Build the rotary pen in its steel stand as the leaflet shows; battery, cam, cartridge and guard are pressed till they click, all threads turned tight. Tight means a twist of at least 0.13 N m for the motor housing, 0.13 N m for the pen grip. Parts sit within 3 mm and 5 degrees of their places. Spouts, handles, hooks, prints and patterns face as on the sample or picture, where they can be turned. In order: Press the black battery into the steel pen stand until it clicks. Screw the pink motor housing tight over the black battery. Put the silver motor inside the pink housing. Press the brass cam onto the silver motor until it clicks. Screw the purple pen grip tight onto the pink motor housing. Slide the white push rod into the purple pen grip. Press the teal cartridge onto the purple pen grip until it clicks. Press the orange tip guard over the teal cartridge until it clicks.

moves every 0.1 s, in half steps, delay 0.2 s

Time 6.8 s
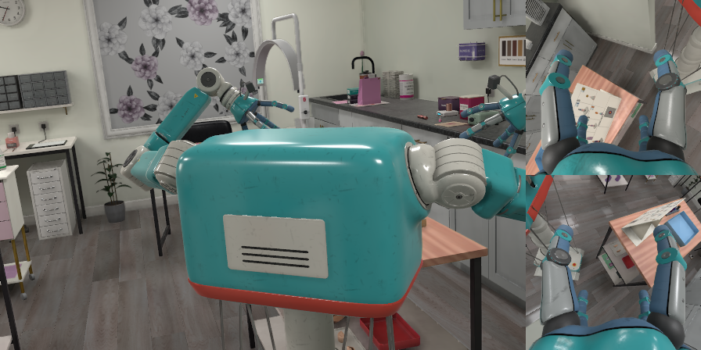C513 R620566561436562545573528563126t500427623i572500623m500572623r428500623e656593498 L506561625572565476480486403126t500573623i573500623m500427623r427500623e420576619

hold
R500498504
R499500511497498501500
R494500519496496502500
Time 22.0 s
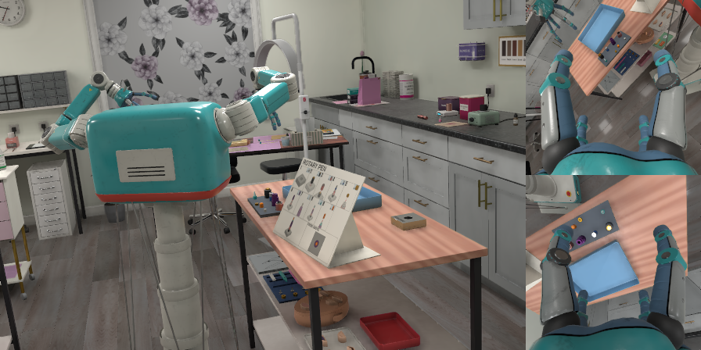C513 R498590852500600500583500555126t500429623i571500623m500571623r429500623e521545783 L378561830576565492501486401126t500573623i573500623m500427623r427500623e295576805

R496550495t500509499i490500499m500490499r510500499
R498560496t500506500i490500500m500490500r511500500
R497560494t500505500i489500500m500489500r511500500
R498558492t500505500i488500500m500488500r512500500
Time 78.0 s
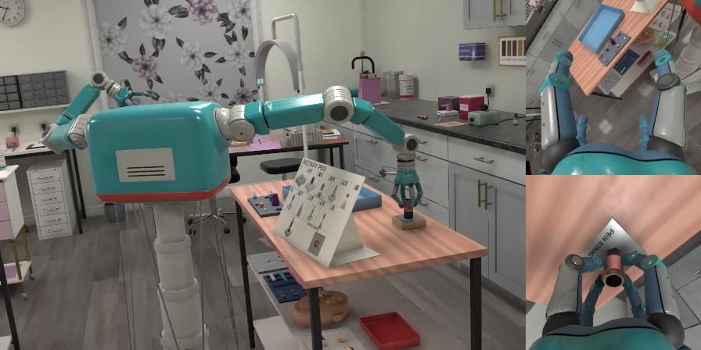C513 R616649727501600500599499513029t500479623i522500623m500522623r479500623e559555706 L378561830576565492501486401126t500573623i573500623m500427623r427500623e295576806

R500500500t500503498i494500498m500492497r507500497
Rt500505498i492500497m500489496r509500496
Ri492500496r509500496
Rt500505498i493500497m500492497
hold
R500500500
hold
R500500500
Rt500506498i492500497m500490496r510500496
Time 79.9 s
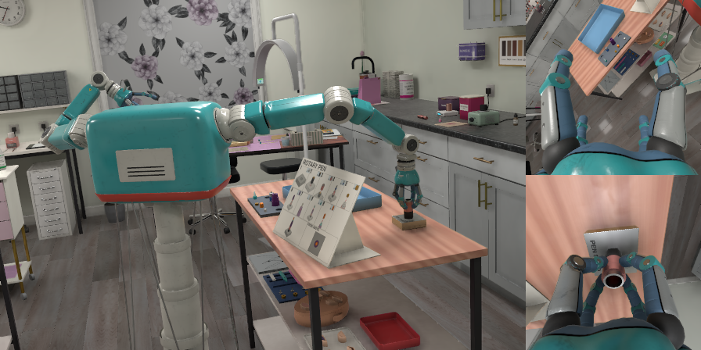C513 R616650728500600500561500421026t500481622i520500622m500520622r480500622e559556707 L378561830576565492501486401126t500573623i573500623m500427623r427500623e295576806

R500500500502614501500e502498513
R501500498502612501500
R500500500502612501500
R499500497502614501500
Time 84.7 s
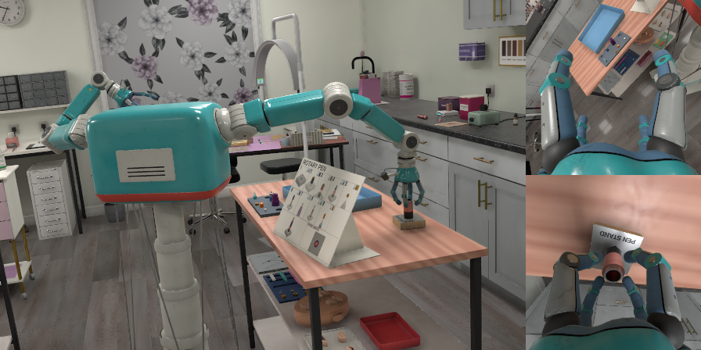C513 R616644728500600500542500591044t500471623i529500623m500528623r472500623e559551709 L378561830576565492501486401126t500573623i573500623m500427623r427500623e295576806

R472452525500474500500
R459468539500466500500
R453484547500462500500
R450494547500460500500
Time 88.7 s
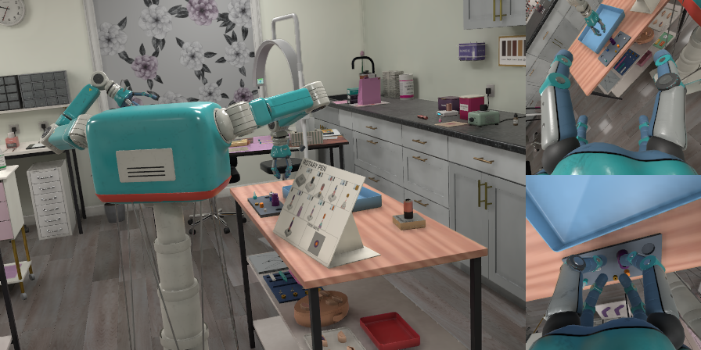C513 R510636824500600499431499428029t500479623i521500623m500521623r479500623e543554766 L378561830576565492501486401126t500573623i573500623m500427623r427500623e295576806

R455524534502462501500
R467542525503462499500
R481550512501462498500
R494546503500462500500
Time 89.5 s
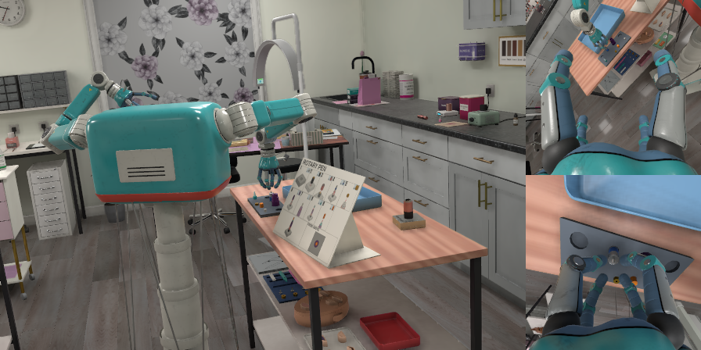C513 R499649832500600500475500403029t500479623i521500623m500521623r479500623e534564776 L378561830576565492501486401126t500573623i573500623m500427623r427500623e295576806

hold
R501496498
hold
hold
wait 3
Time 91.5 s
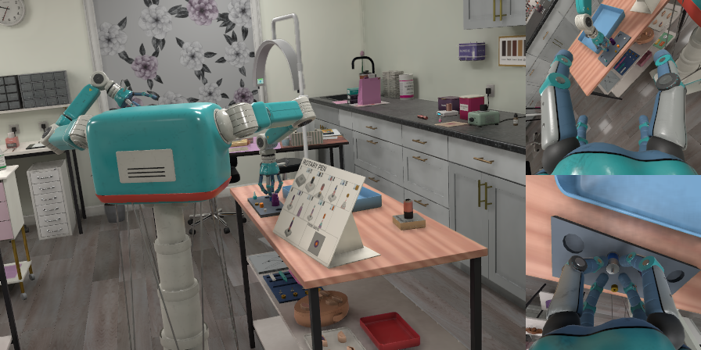C513 R499655832500600499478499402022t500483623i518500623m500518623r482500623e532567777 L378561830576565492501486401126t500573623i573500623m500427623r427500623e295576806

R501498498t500502500i497500500m500497500r503500500
Rt500512493i483500490m500482490r517500490
Rt500522485i470500477m500469476r530500477
Rt500523483i468500474m500468473r531500474
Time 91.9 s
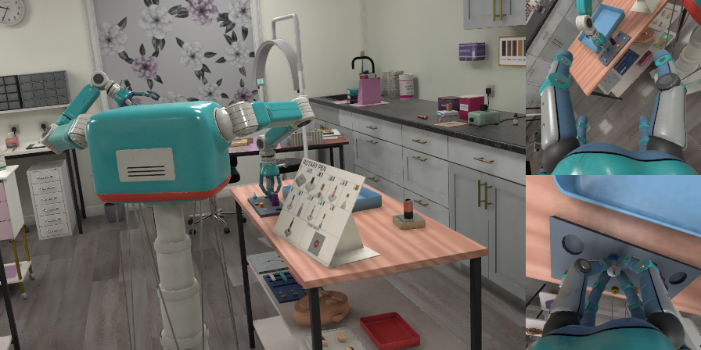C513 R499656832500600499478499402016t500486624i515500624m500515624r486500624e532568777 L378561830576565492501486401126t500573623i573500623m500427623r427500623e295576806

R501494498t500521485i470500477m500469476r529500477
R499482497t500523483i468500474m500467473r532500474
R502464497t500525480i465500470m500465469r534500470
R515440486t500527479i464500468m500463467r535500468
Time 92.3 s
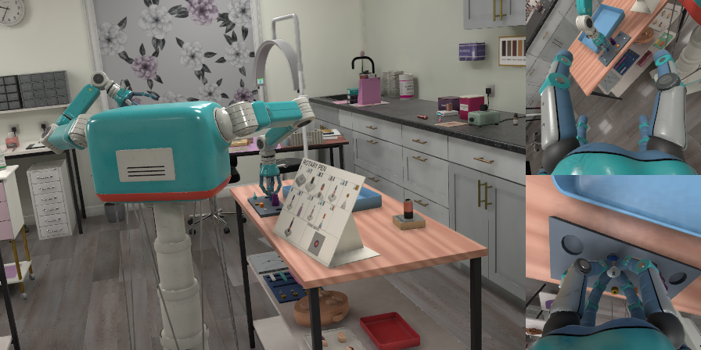C513 R499656832500600499478499402012t500488622i513500622m500513622r488500622e532567777 L378561830576565492501486401126t500573623i573500623m500427623r427500623e295576806

R531424474i464500467m500463466
R554438455t500527478i463500465m500462464r536500466
R573462440t500523484i468500474m500467473r532500475
R583482432t500520487i472500479m500471478r528500480
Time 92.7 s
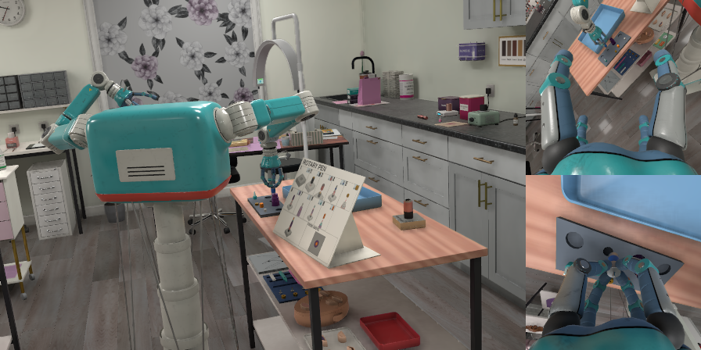C513 R504643828500600500478500402012t500488622i513500622m500513622r488500622e540558770 L378561830576565492501486401126t500573623i573500623m500427623r427500623e295576806

R584488430500500500500
R583490432r528500479
R584488433
R583488432
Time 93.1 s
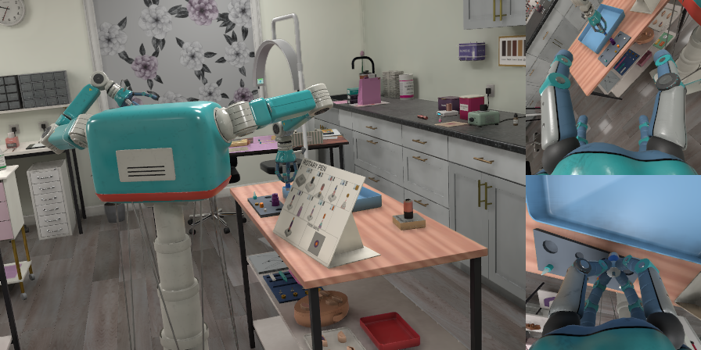C513 R522640814500600500478500402012t500488622i513500622m500513622r488500622e551554753 L378561830576565492501486401126t500573623i573500623m500427623r427500623e295576806

R583488432
R584490430
R583490432
R581490431
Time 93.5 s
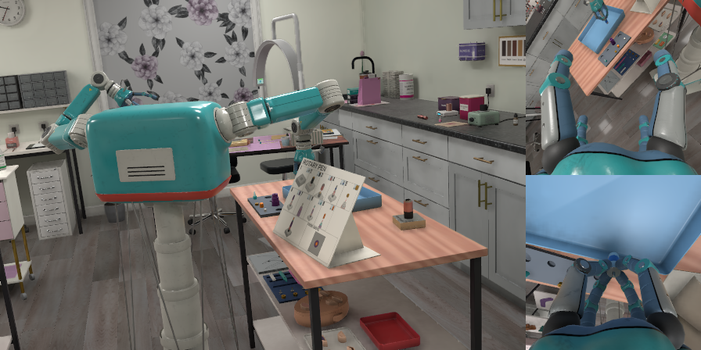C513 R539638800500600500478500402012t500488622i513500622m500513622r488500622e557550735 L378561830576565492501486401126t500573623i573500623m500427623r427500623e295576806

R581488431
R582488429
R581488427
R579488426501500498500
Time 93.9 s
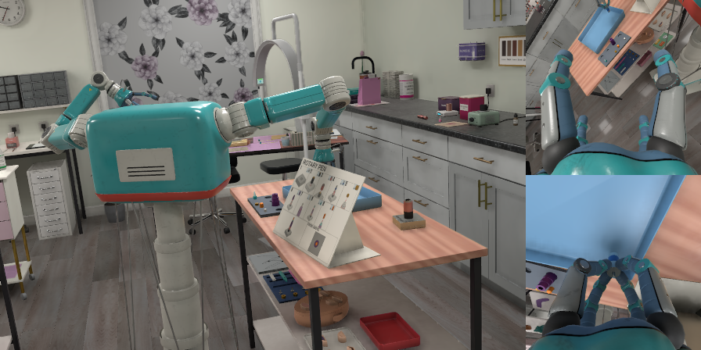C513 R557636785500600500478499402012t500488622i513500622m500513622r488500622e558547720 L378561830576565492501486401126t500573623i573500623m500427623r427500623e295576806

R579490426
R578490427
R578488427
R577488426
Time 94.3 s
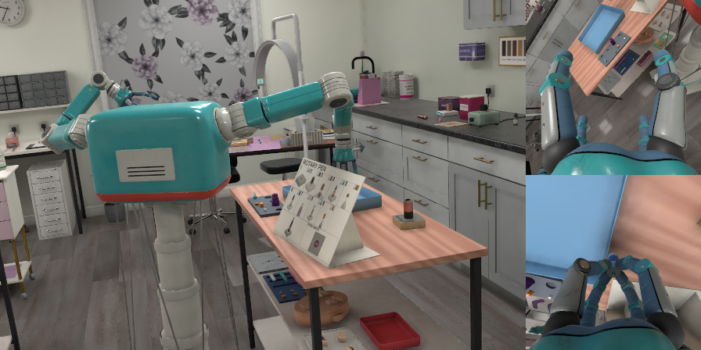C513 R572635771500600500478500402012t500488622i513500622m500513622r488500622e558544710 L378561830576565492501486401126t500573623i573500623m500427623r427500623e295576806

R576490424
R576490424
R576488424
R576488424
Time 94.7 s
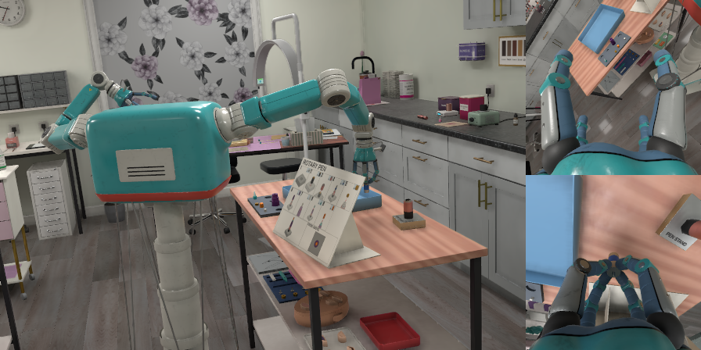C513 R590633753499600500478500402012t500488622i513500622m500513622r488500622e555541701 L378561830576565492501486401126t500573623i573500623m500427623r427500623e295576806

R575490425499500497500
R575492425
R569494431
R552502449r527500480
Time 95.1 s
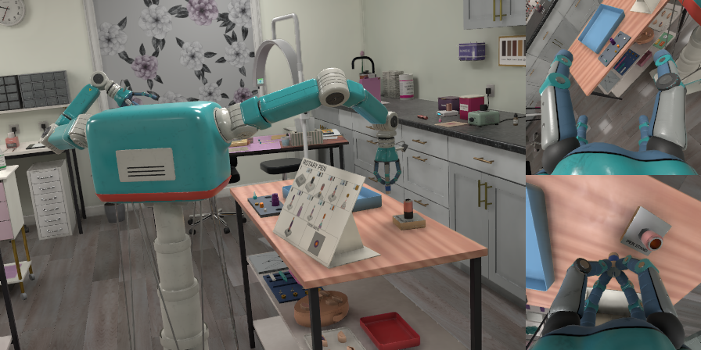C513 R607631737500600500478500403012t500488622i513500622m500513622r488500622e555542700 L378561830576565492501486401126t500573623i573500623m500427623r427500623e295576806

R532506468
R513504485
hold
hold
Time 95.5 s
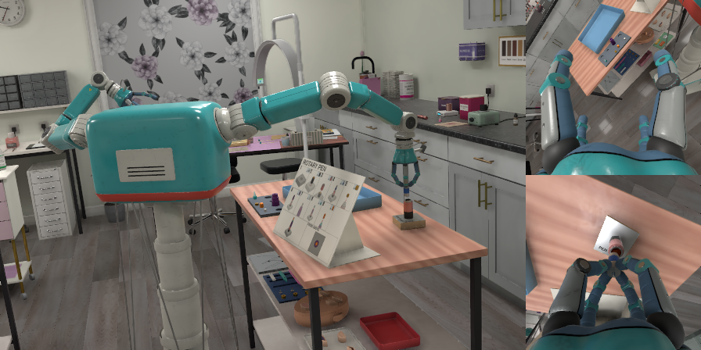C513 R616631728500600500478500402012t500488622i513500622m500513622r488500622e557545703 L378561830576565492501486401126t500573623i573500623m500427623r427500623e295576806

hold
hold
R500500500
R500504500
R498508499
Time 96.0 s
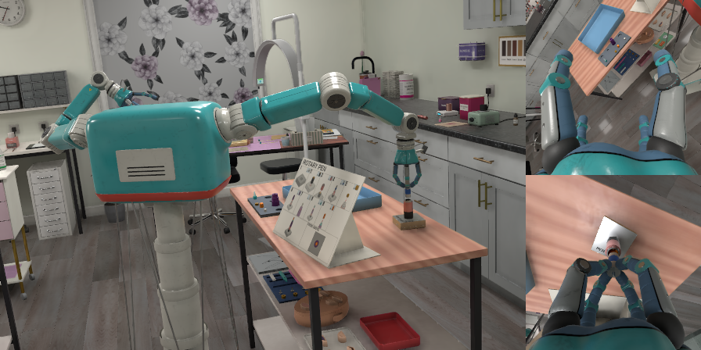C513 R616632728500600500478500402012t500488622i513500622m500513622r488500622e557545703 L378561830576565492501486401126t500573623i573500623m500427623r427500623e295576806

R498508499
R498508499
R501508498
R501508498
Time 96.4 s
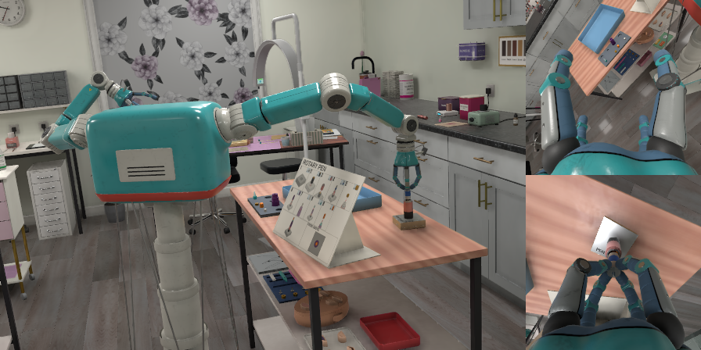C513 R616634728500600500478500402012t500488622i513500622m500513622r488500622e557545703 L378561830576565492501486401126t500573623i573500623m500427623r427500623e295576806

R500506500
hold
hold
R499498497
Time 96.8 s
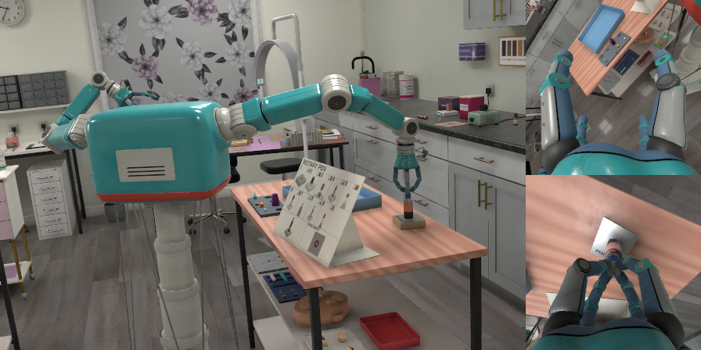C513 R616636728500600500478500402012t500488622i513500622m500513622r488500622e557546704 L378561830576565492501486401126t500573623i573500623m500427623r427500623e295576806

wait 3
R500502500
R500510500
R500516500
R499520497
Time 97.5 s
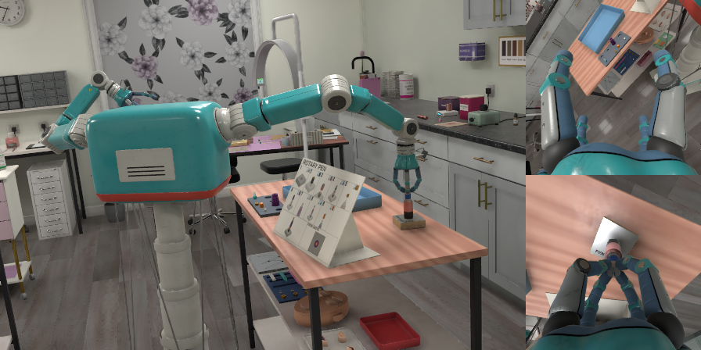C513 R616637728500600500478500402012t500488622i513500622m500513622r488500622e558547705 L378561830576565492501486401126t500573623i573500623m500427623r427500623e295576806

R499520497
R500516500
R500512500
R501506498
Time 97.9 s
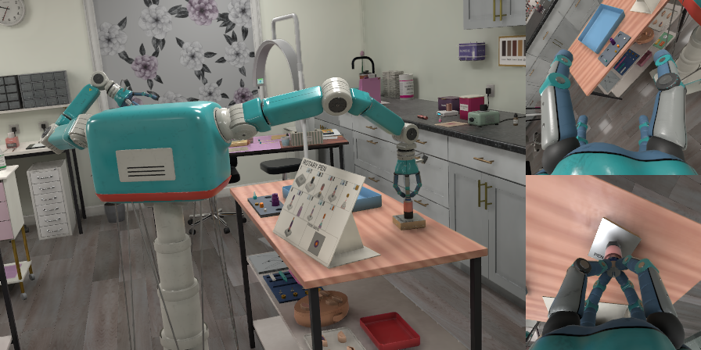C513 R616641728500600500478500402012t500488622i513500622m500513622r488500622e558549706 L378561830576565492501486401126t500573623i573500623m500427623r427500623e295576806

hold
R498498499
hold
hold
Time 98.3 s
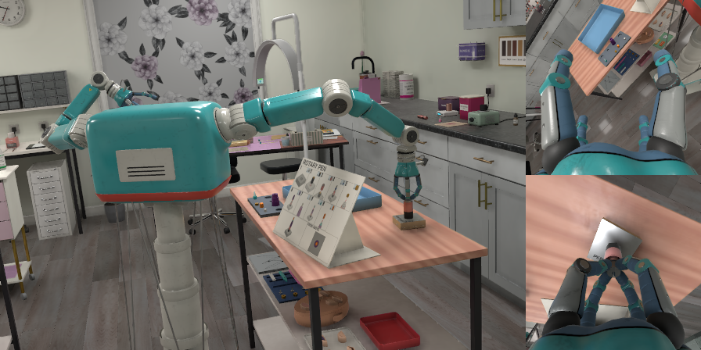C513 R616642728500600500478500402012t500488622i513500622m500513622r488500622e558550707 L378561830576565492501486401126t500573623i573500623m500427623r427500623e295576806

Rt500516490i478500486m500476484r521500486
R501496498500502500500t500506497i492500496m500491495r508500496
Rt500499500i501500500m500501500r499500500
Rt500498500i502500500m500502500r498500500
Rt500497500i503500500m500503500r497500500
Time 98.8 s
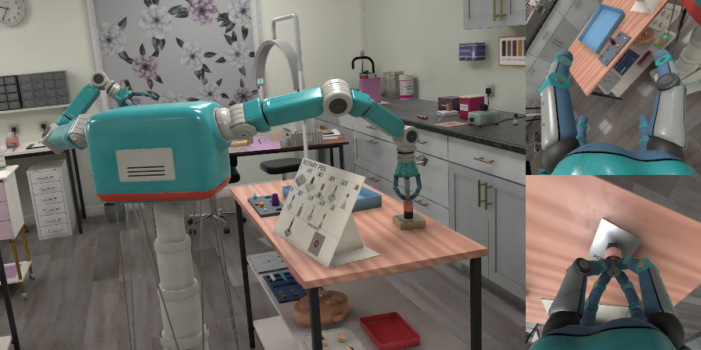C513 R617642728500600500477500403014t500487622i514500622m500514622r487500622e558550707 L378561830576565492501486401126t500573623i573500623m500427623r427500623e295576806

Rt500496500i503500500m500503500r497500500
R498498499t500494500i505500500m500505500r494500500
hold
Ri503500501m500504501r496500501
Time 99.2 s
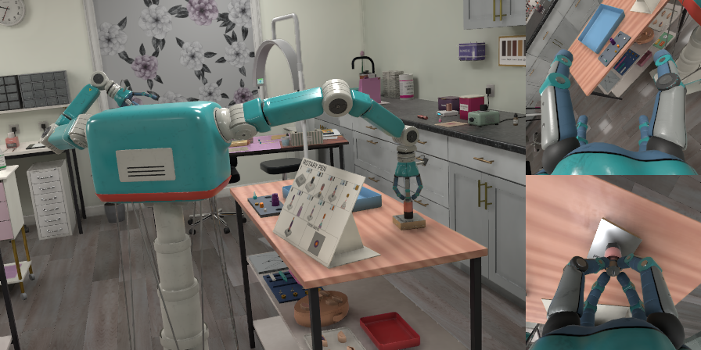C513 R617642727500600500477500403022t500482623i517500622m500517623r483500622e558550707 L378561830576565492501486401126t500573623i573500623m500427623r427500623e295576806

Rt500499501i502500501
R500498500500498500500
R500498500500500500500m500501500r499500500
R500496500
R501482498
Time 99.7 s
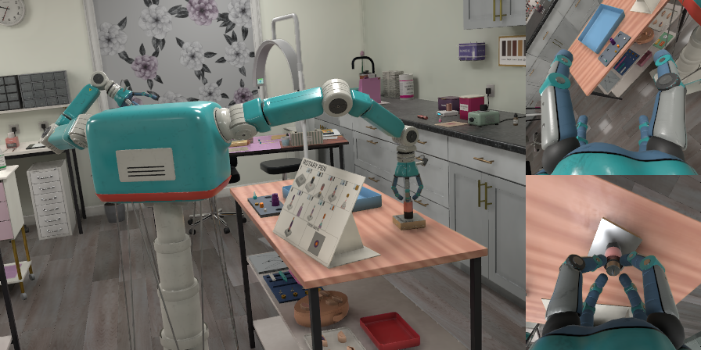C513 R616642728500600500478500403030t500478623i521500623m500522623r479500623e558550707 L378561830576565492501486401126t500573623i573500623m500427623r427500623e295576806

R496466502
R480450519500498500500
R460444537502492501500
R442462557502484501500
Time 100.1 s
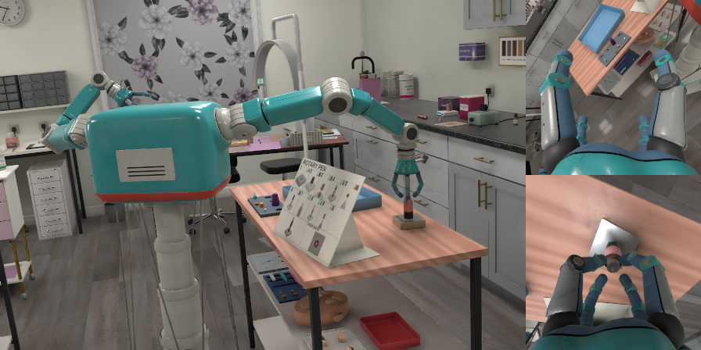C513 R616638728500600500477500403030t500478623i521500623m500522623r478500623e557546704 L378561830576565492501486401126t500573623i573500623m500427623r427500623e295576806

R431490569499476502500
R425508575499472502500
R424512576500472500500
R424510576500472500500
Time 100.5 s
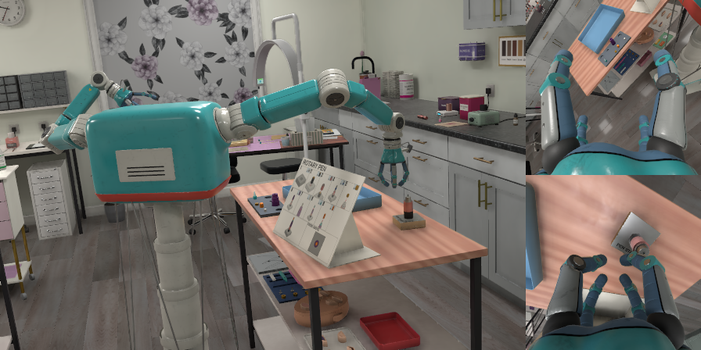C513 R603632741500600500490500400030t500479623i521500623m500522623r478500623e556542701 L378561830576565492501486401126t500573623i573500623m500427623r427500623e295576806

R424508576500470500500
R424508576500470500500
R422510575500470500500t500502500i498500500m500497500r503500500
R420510572500470500500t500506497i493500497m500492497r507500497
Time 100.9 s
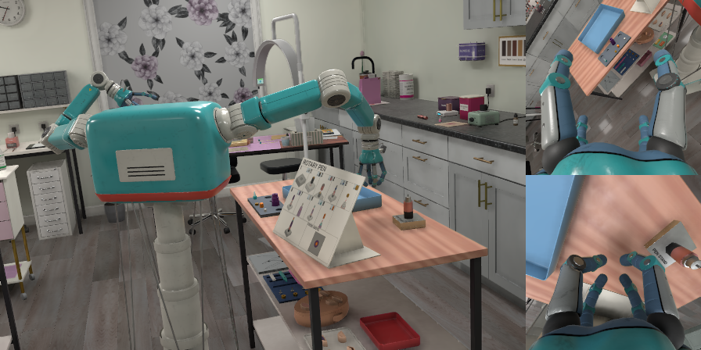C513 R587635758500600500512500401030t500479623i521500623m500522623r478500623e557543705 L378561830576565492501486401126t500573623i573500623m500427623r427500623e295576806

R419510569502472501500t500502500i498500500m500498500r502500500
R417510568501472503500e506514550
R417510565499470502500t500498501
R415508564500470500500
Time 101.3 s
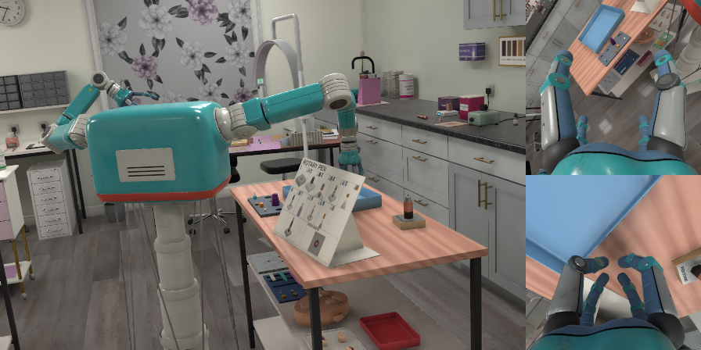C513 R570638773500600500533500406023t500482622i518500622m500518622r482500622e558547714 L378561830576565492501486401126t500573623i573500623m500427623r427500623e295576806

R412510561500472500500
R410508557500472500500
R408510556500470500500
R407510553502470501500
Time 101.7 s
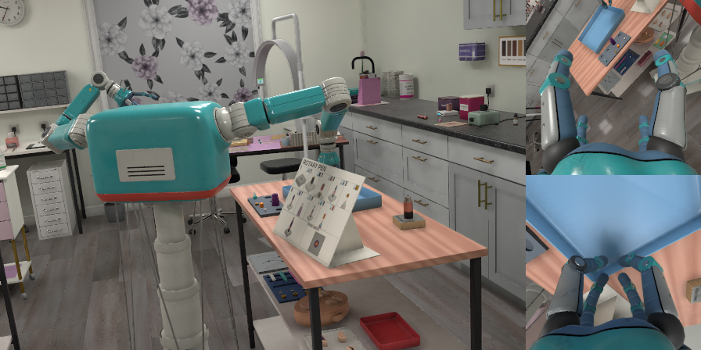C513 R554640786500600500551500414026t500480623i519500623m500519623r481500623e559550723 L378561830576565492501486401126t500573623i573500623m500427623r427500623e295576806

R407508550502470501500
R404508547500472500500e482518572
R403510546500470500500
R402510543500470500500
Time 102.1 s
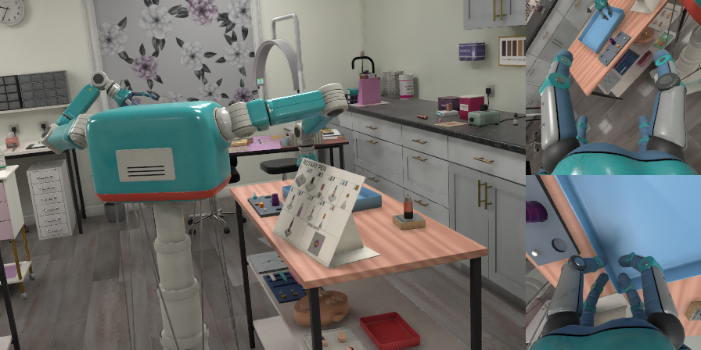C513 R532643799500600500570500429026t500480623i519500623m500519623r481500623e556556741 L378561830576565492501486401126t500573623i573500623m500427623r427500623e295576806

R402508543500472500500
R402508543500472500500
R403508541500470500500
R401510540500470500500e445520577
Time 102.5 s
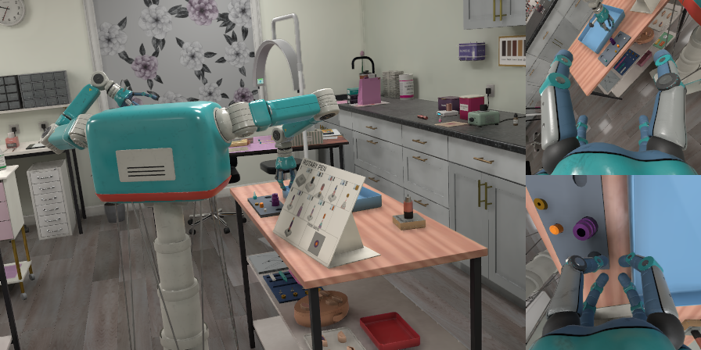C513 R511645809500600499584499446026t500480623i519500623m500519623r481500623e549562758 L378561830576565492501486401126t500573623i573500623m500427623r427500623e295576806

R404514539500472500500
R416530535502472501500
R433548529502472501500
R462550515500478500500
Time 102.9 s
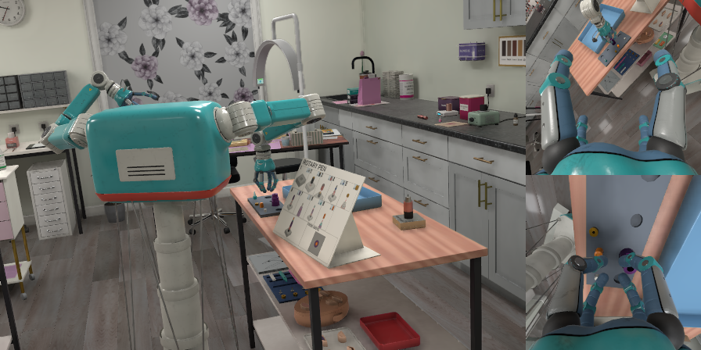C513 R490648818501600499594499465026t500480623i519500623m500519623r481500623e537567773 L378561830576565492501486401126t500573623i573500623m500427623r427500623e295576806

R485538505500486500500
R498520499502492501500
hold
hold
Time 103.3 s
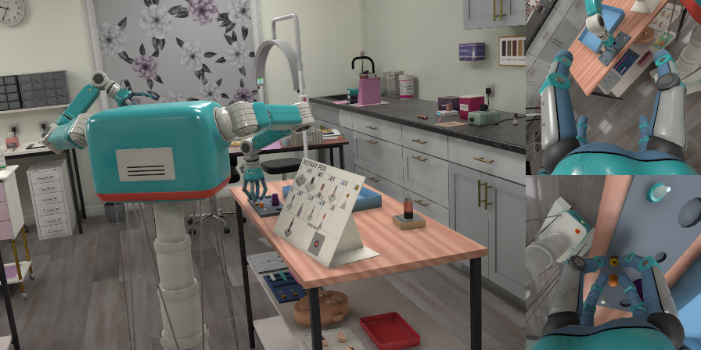C513 R483658821500600499598499479026t500480623i519500623m500519623r481500623e531573777 L378561830576565492501486401126t500573623i573500623m500427623r427500623e295576806

hold
hold
R501504498
R503512499
R503516499
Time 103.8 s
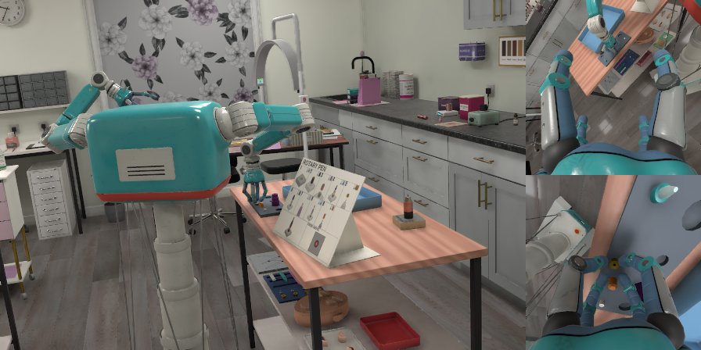C513 R483659821500600500598500480026t500480623i519500623m500519623r481500623e531573777 L378561830576565492501486401126t500573623i573500623m500427623r427500623e295576806

R501516498
hold
hold
Rt500504500i496500500m500496500r504500500
